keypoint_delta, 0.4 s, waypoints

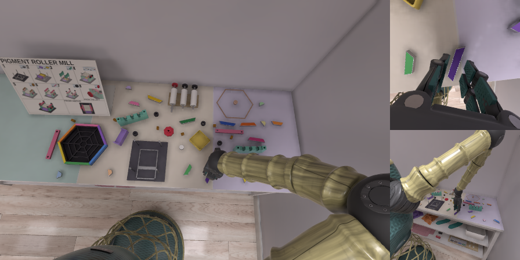R 126 943 144, -1 100 -1, 89 0 -46, 32. Base. Camera 1000, 5 93 35, 100 -5 0

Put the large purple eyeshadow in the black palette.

R498532497503500502502500501 B500500500
